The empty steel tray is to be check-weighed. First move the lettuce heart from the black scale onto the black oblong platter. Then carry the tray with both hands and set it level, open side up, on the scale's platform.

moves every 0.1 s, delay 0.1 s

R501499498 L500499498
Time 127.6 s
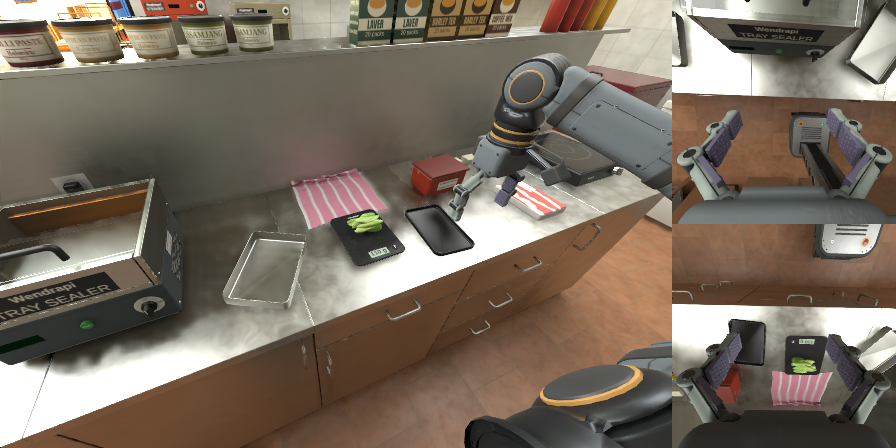C542 R569581353500600500408500460106e615546290 L388568281488594533589495545106e387527181

R501499499
R502500502502502500500
R504502509504505501500
R507504517506509502500
R511506526508513502500e498524508 L500500499
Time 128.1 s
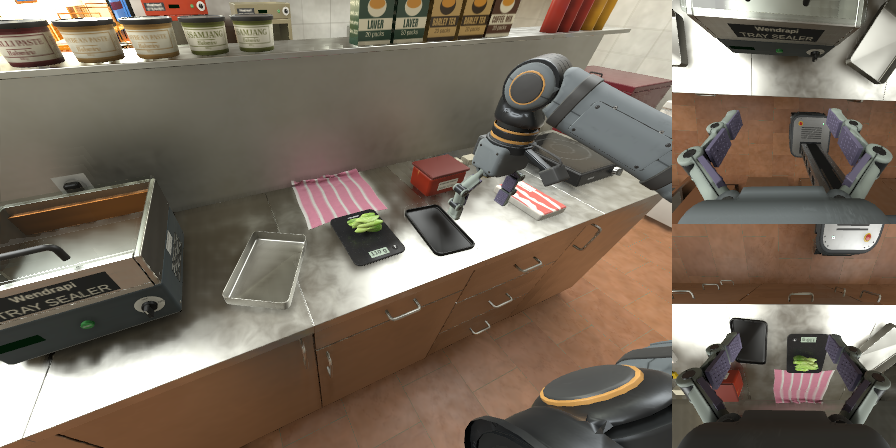C542 R570581355499600503407500464106e615549290 L388568281488594533589495545106e387527182

R514508534510517502500e495531509
R516511541512521503500e492539513 Le500500500
R518515547514526503500e488545516
R519520551514530504500e482549519
R518525553513533504500
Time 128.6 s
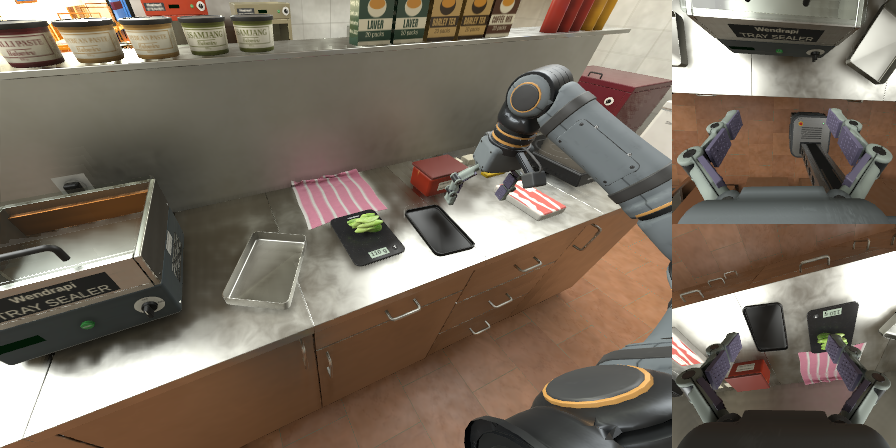C542 R576586372498598518400499493106e612563295 L388568281488594533589495545106e387527181

R514530553512536504500
R508535552511538504500
R501540550509539503500
R492544546507539502500
R481546541505538500500
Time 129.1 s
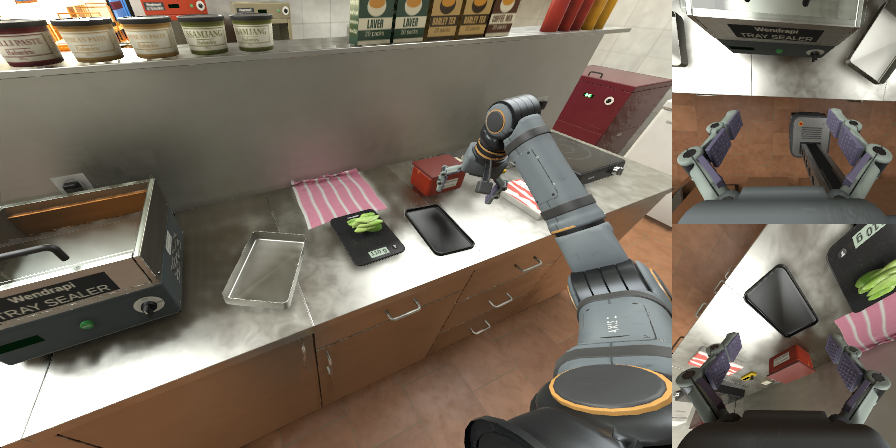C542 R579600393504595530410491542106e595584306 L388568281488594533589495545106e387527181

R469545534504536498500
R457541528503534496500
R446535522503531495500
R437527516503527493500
R430519510503523491500
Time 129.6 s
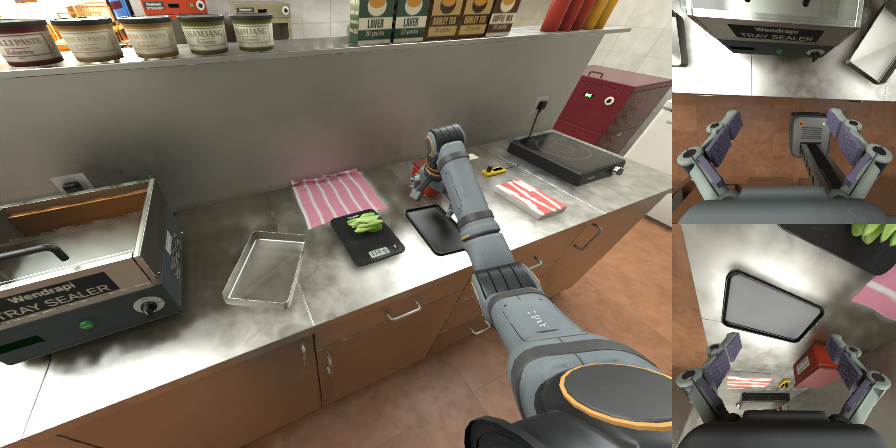C542 R563617404522594527438492578106e565595315 L388568280488594533589495545106e387527181

R427509505504520489500
R425500501505516488500
R427492497507513488500
R431486495507510488500
R438482493508507489500
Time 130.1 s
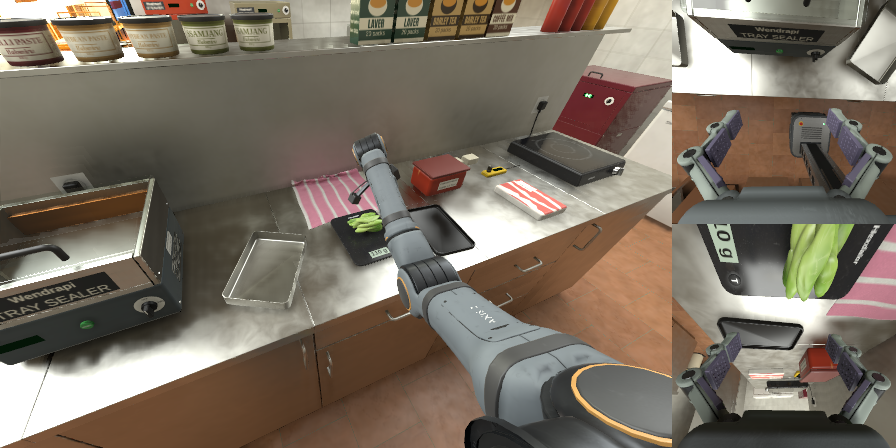C542 R534618405542587526456494590106e535594316 L388568280488594533589495545106e388527181

R446480492508505490500
R455481492507503492500
R465483493506503494500
R475487495505502496500
R486491497
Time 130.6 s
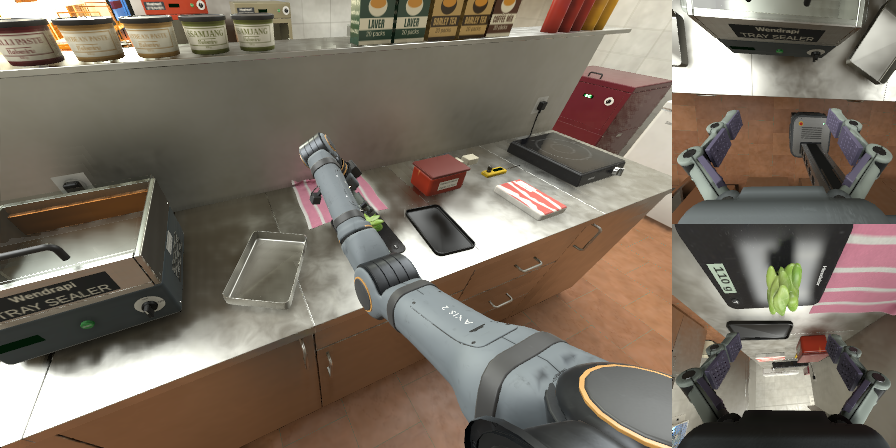C542 R516611402553579531461490592106e520589314 L388568280488594533589495545106e388527181

hold
hold
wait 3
R502499498
R503499498
R503499498
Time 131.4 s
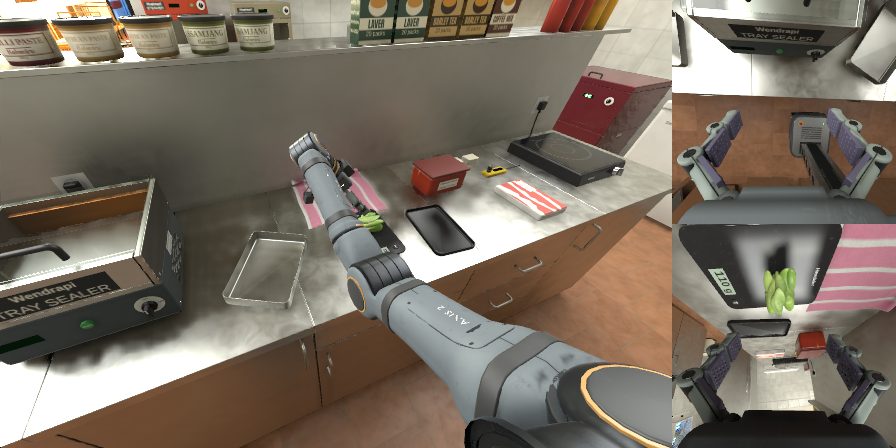C542 R514610402553578532461489591106e519589313 L388568280488594533589495545106e388527181

hold
hold
R506510501500500500491
R511522503500500500479
R516535506
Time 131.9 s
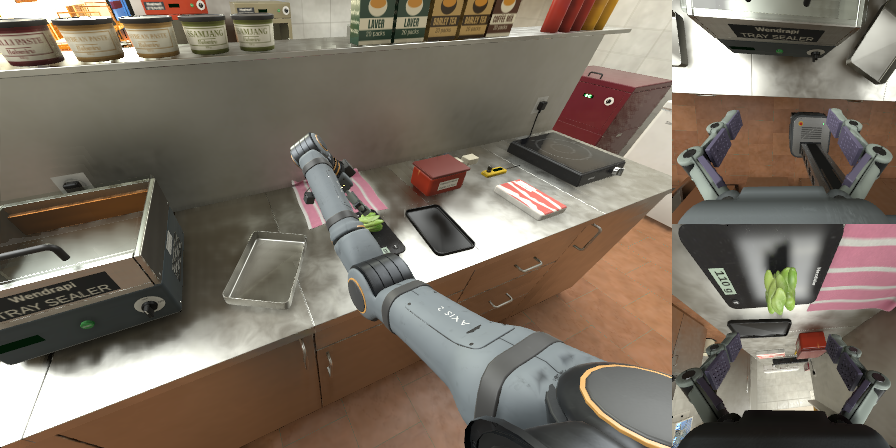C542 R515612402553578532461489591103e520590313 L388568280488594533589495545106e388527181

R518541507500500500472
R519543508
R518542507500499500492
R515537506
R513531505
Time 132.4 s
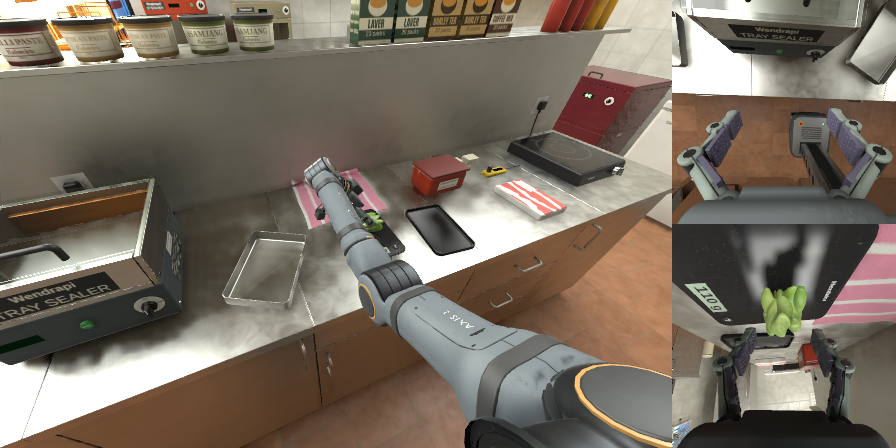C542 R522629405554578532461490591073e524594313 L388568280488594533589495545106e388527181

R510524503
R508518502
R505511501
hold
hold
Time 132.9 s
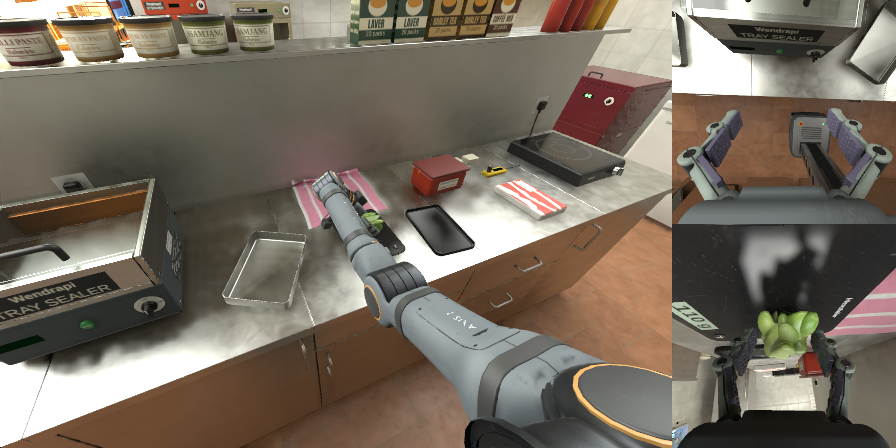C542 R524637407553578532460490591073e526594313 L388568280488594533589495545106e388527181

R501499499500500500473
hold
hold
hold
hold
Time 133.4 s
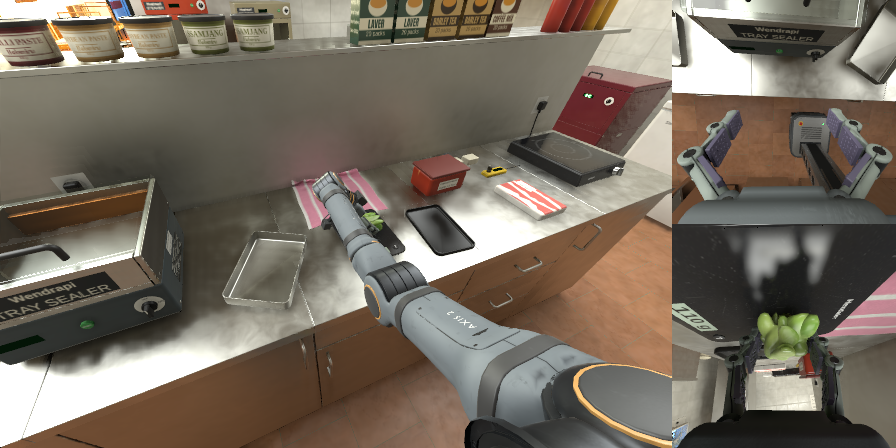C542 R524637407553578532460490591052e526594313 L388568280488594533589495545106e388527181

hold
hold
hold
hold
hold
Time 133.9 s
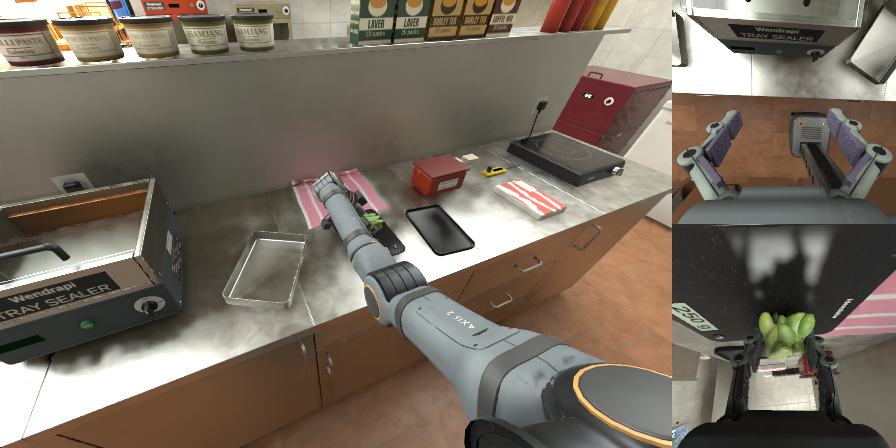C542 R524637407553578532460490591048e526594313 L388568280488594533589495545106e388527181

hold
hold
R502487500
R504475500500499500500
R512463501501494500500
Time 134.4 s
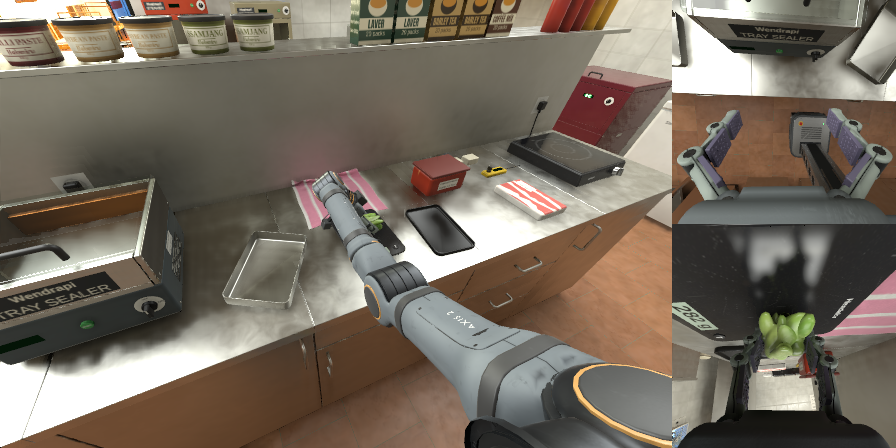C542 R524634407553578532460490591048e526594313 L388568280488594533589495545106e388527181

R521462501500489500500
R531470501500483500500
R537481502500480500500
R541491503500477500500
R542497504500476500500
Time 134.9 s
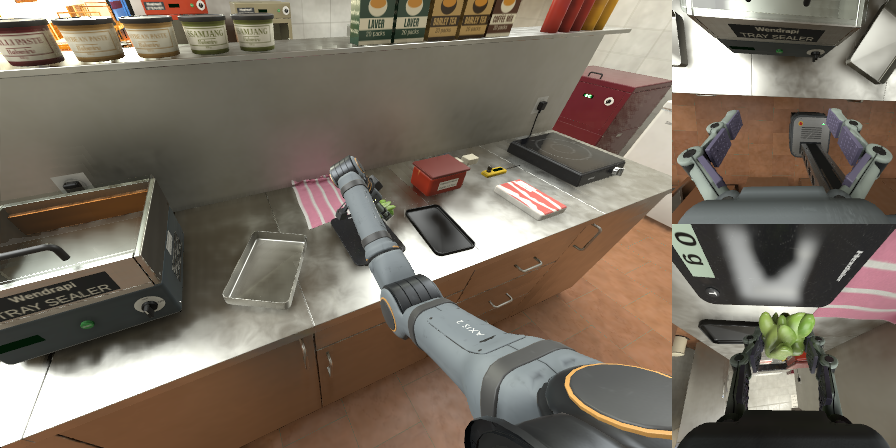C542 R535624408545579543441490580048e537603310 L388568280488594533589495545106e388527181

R542499504500476500500
R542500503500476500500
R542500503500476500500
R541500503500476500500
R541500503500476500500
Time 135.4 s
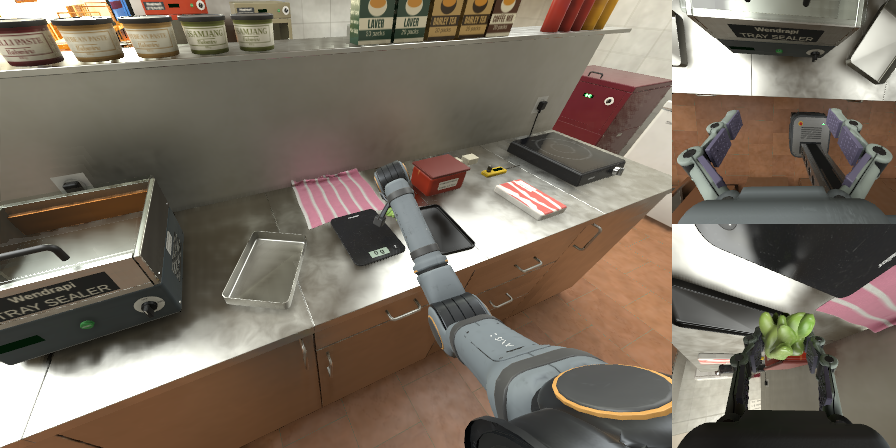C542 R552624410528579555418490556048e560608306 L388568280488594533589495545106e387527181

R541499503500476500500
R541499503500476500500
R541500502500476500500
R542503502500477500500
R542506502500479500500
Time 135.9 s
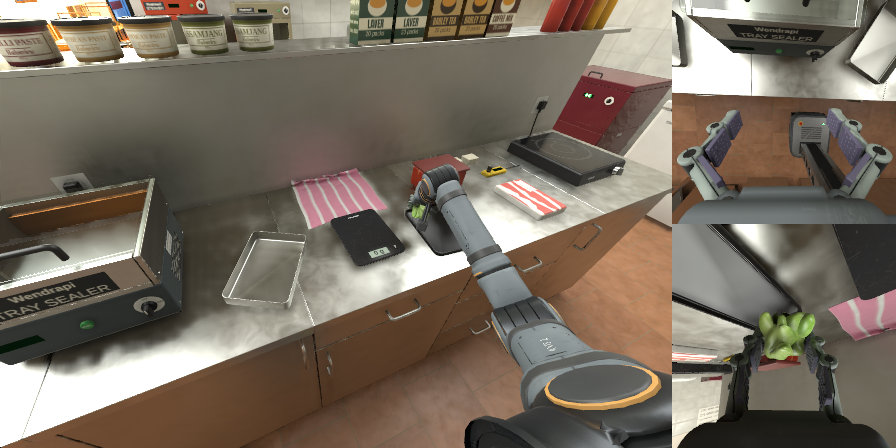C542 R568625412508579561404490526048e584601301 L388568280488594533589495545106e387527181

R541512502501485501500
R537516502501490501500
R529517501
R520514500500498500500
R511508499
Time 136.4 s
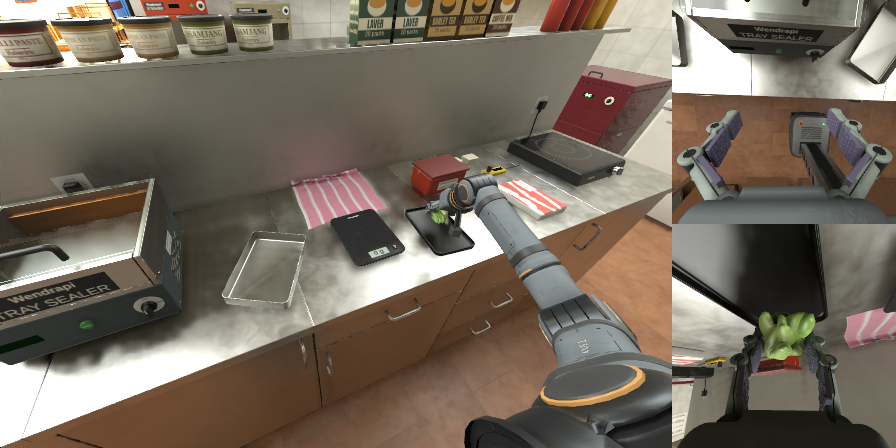C542 R581631414499578562401489511048e594595298 L388568281488594533589495545106e387527181

hold
hold
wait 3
R498498499
hold
hold
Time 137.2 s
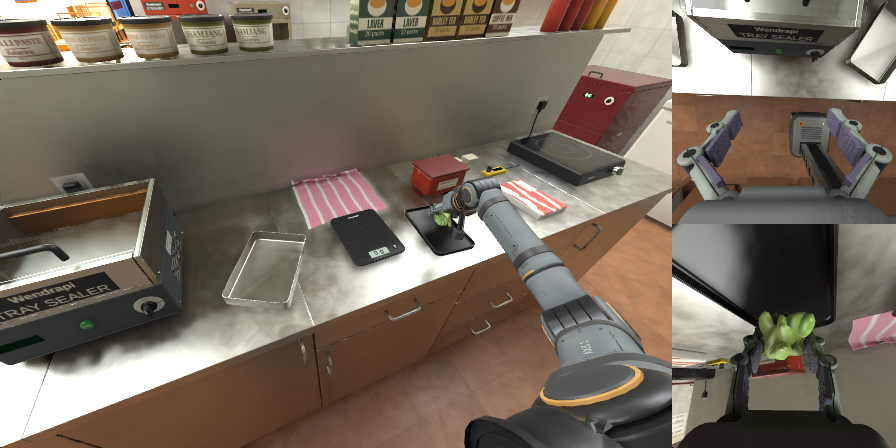C542 R582632414499578562401489511048e594595298 L388568280488594533589495545106e387527181

R499498498
R499498498
hold
hold
R500504499
R501510499
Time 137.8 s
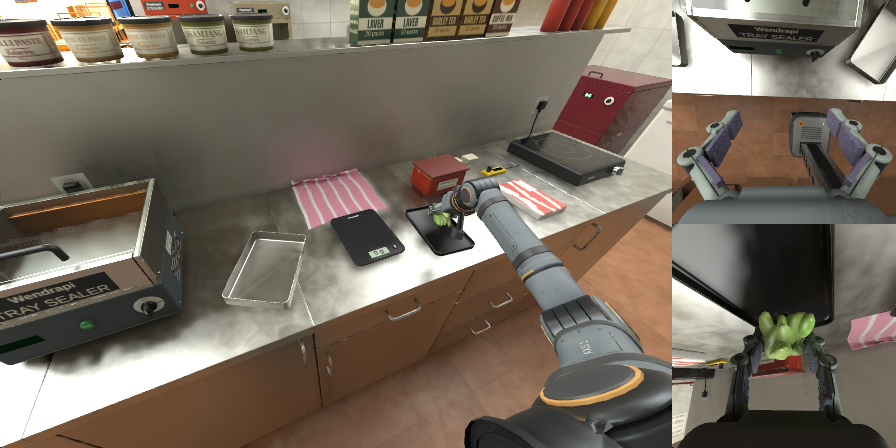C542 R582632414499578562401489511048e594595298 L388568280488594533589495545106e387527181

R501516500
R502517500
R502516499
R501512499500500500524
R501508499
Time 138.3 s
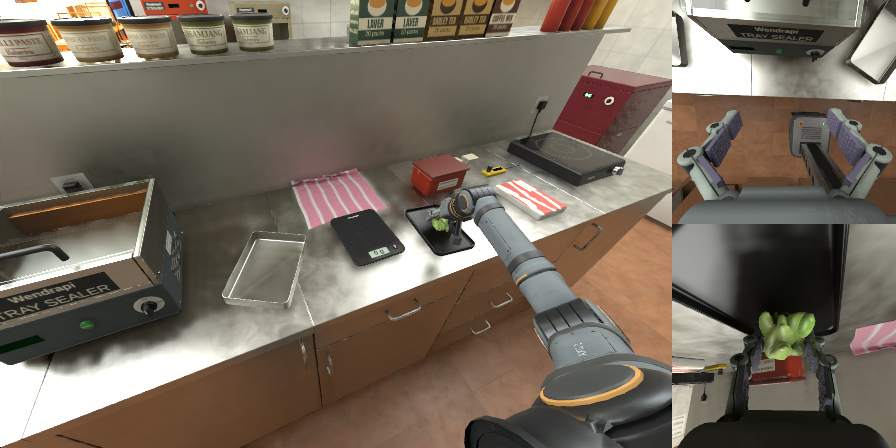C542 R582639414499579562401489511048e592598298 L388568280488594533589495545106e387527181

hold
R500499499
hold
hold
hold
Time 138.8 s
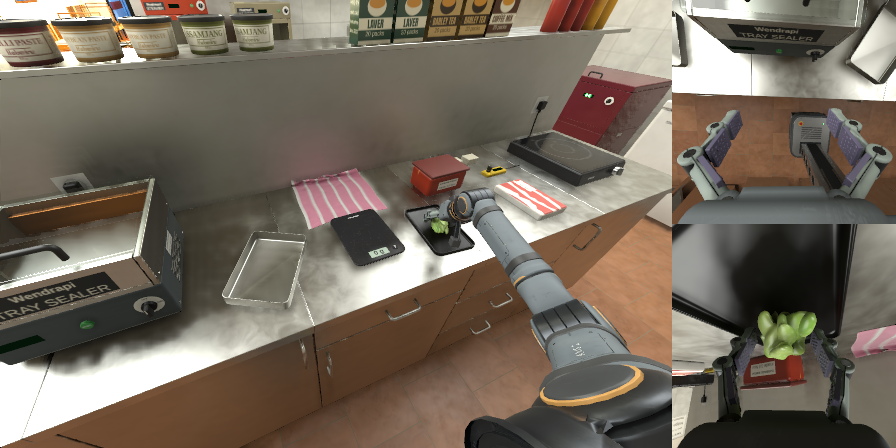C542 R582640414499579562401489511072e592598298 L388568280488594533589495545106e387527181

hold
R500486497
R500471495
R500455493
R497448491500499500497
R484452491501493500500
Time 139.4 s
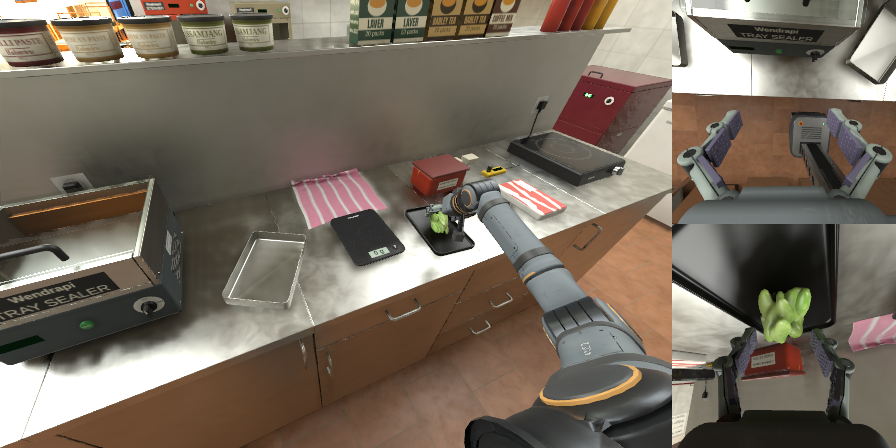C542 R582629412499578562401490511072e597593297 L388568280488594533589495545106e387527181

R469462490501487499494
R454478491501481499500
R445490491501478499497
R439499492501476499500
R438501492501476499497
